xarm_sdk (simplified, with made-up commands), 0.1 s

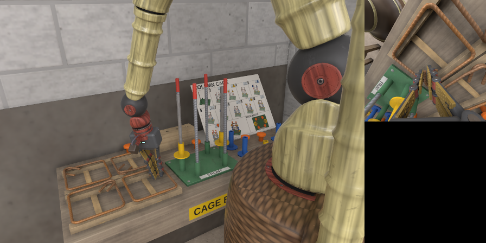R 539 -74 40, -2 -23 -97, 94 33 -10, 10. Base. Camera -25 481 518, 58 -74 -35, -80 -60 -5
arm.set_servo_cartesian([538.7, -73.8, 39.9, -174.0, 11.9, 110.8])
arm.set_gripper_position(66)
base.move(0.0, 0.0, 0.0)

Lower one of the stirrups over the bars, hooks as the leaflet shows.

arm.set_servo_cartesian([537.6, -74.1, 39.8, -174.2, 11.9, 110.9])
arm.set_gripper_position(0)
base.move(-0.1, -0.2, 0.0)
